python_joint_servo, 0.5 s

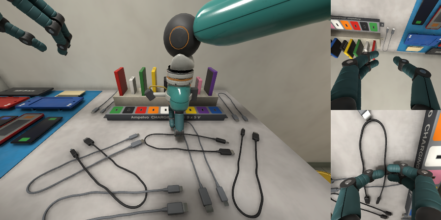R joints 86 32 -86 87 83 -74 72, 452 -33 24, 0 0 -100, 100 3 0, 5, tips 0 -12 129, 12 11 131, -12 11 131. L joints 98 85 -84 130 67 -67 -15, 480 250 246, 58 0 -81, -1 100 -1, 32, tips 0 25 145, 12 -24 147, -12 -24 147. Torso joints 483. Base. Head 0 33. Camera 197 0 259, 84 0 -54, 0 -100 0
right.servo_j([1.497, 0.564, -1.509, 1.522, 1.454, -1.284, 1.250])
right.gripper.move(0.005)
right.move_thumb(0.000, -0.012, 0.129)
right.move_index(0.012, 0.011, 0.131)
right.move_middle(-0.012, 0.011, 0.131)
left.servo_j([1.712, 1.477, -1.462, 2.261, 1.169, -1.166, -0.257])
left.gripper.move(0.032)
left.move_thumb(0.000, 0.025, 0.145)
left.move_index(0.012, -0.024, 0.147)
left.move_middle(-0.012, -0.024, 0.147)
torso.move(0.483)
base.move(0.000, 0.000, 0.000)
head.move(-0.001, 0.576)

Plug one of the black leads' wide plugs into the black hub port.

right.servo_j([1.479, 0.548, -1.518, 1.500, 1.437, -1.269, 1.240])
right.move_index(0.012, 0.011, 0.130)
right.move_middle(-0.012, 0.011, 0.130)
head.move(-0.002, 0.575)
